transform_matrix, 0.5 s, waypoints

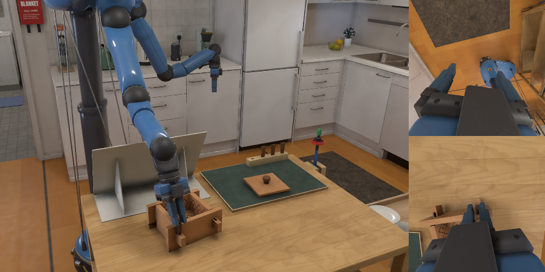R 363 -815 118, 22 -31 -92, -83 -56 -1, 16. L 485 414 186, 0 0 -100, 0 -100 0, 94. Base. Camera 447 -1779 809, -1 92 -39, 100 1 1
right matrix: 0.512 -0.831 0.219 0.363 -0.769 -0.557 -0.315 -0.815 0.383 -0.007 -0.924 0.118; gripper: 0.016
left matrix: 1.000 0.000 0.001 0.485 0.000 -1.000 0.001 0.414 0.001 -0.001 -1.000 0.186; gripper: 0.094
base: 0.000 0.000 0.000

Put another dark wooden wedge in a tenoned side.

right matrix: 0.556 -0.797 0.235 0.392 -0.737 -0.604 -0.303 -0.788 0.383 -0.005 -0.924 0.146; gripper: 0.024
left matrix: 1.000 0.000 0.001 0.485 0.000 -1.000 0.001 0.415 0.001 -0.001 -1.000 0.185
